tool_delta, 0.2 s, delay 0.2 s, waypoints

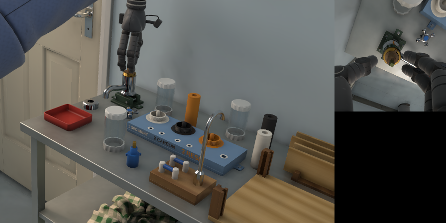R -66 469 1372, -1 100 -1, -21 -1 -98, 49, tips 0 -36 176, 15 35 178, -15 35 178. Camera 1425, 5 42 91, 99 -11 0

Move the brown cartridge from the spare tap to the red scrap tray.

R499501507501500500499t500501500i500500500m500500500
